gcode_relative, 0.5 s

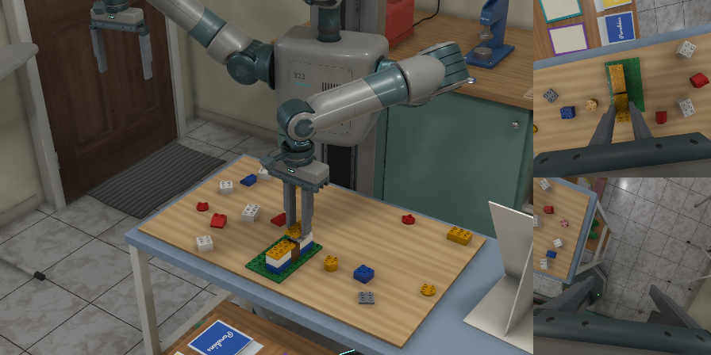R 421 -432 270, 0 0 -100, 0 -100 0, 128. L 664 152 85, -1 0 -100, -26 -96 0, 31. Base. Camera 1887 648 1009, -78 -36 -52, -41 91 -3

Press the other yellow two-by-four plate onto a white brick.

T1 G91 G1 X-0.3 Y-0.2 Z0.0
T2 G91 G1 X0.8 Y0.0 Z-11.8 A0.1 B0.0 C0.2 S21.3
